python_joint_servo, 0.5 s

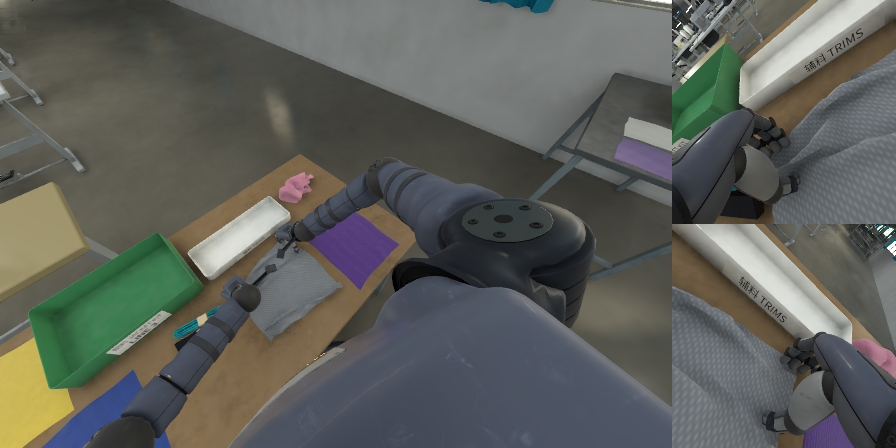R joints 58 30 -115 69 9 -26 93, 555 -175 14, 2 0 -100, 97 23 2, 65, tips 15 6 124, 21 86 125, 4 86 125, -13 87 122, -28 88 109. L joints 31 12 -77 72 -6 -67 92, 492 39 15, 3 0 -100, -97 -25 -3, 35, tips 15 -23 124, 21 -73 125, 4 -73 125, -13 -73 121, -28 -75 109. Torso joints 901. Base. Head -40 56. Camera 103 -45 800, 43 -36 -83, -64 -77 0
right.servo_j([1.005, 0.519, -2.002, 1.201, 0.160, -0.462, 1.629])
right.gripper.move(0.065)
right.move_thumb(0.015, 0.006, 0.124)
right.move_index(0.021, 0.086, 0.125)
right.move_middle(0.004, 0.086, 0.125)
right.move_ring(-0.013, 0.087, 0.122)
right.move_little(-0.028, 0.088, 0.109)
left.servo_j([0.534, 0.217, -1.348, 1.257, -0.113, -1.171, 1.611])
left.gripper.move(0.035)
left.move_thumb(0.015, -0.023, 0.124)
left.move_index(0.021, -0.073, 0.125)
left.move_middle(0.004, -0.073, 0.125)
left.move_ring(-0.013, -0.073, 0.121)
left.move_little(-0.028, -0.075, 0.109)
torso.move(0.901)
base.move(0.000, 0.000, 0.000)
head.move(-0.695, 0.976)

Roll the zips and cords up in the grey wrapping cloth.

right.servo_j([0.993, 0.517, -1.991, 1.191, 0.139, -0.459, 1.637])
right.gripper.move(0.055)
right.move_thumb(0.015, 0.016, 0.124)
right.move_index(0.021, 0.082, 0.125)
right.move_middle(0.004, 0.083, 0.125)
right.move_ring(-0.013, 0.080, 0.122)
right.move_little(-0.028, 0.083, 0.109)
left.servo_j([0.531, 0.214, -1.351, 1.249, -0.118, -1.168, 1.615])
left.gripper.move(0.010)
left.move_thumb(0.017, -0.042, 0.120)
left.move_index(0.021, -0.063, 0.124)
left.move_middle(0.004, -0.068, 0.124)
left.move_ring(-0.013, -0.067, 0.121)
left.move_little(-0.028, -0.069, 0.109)
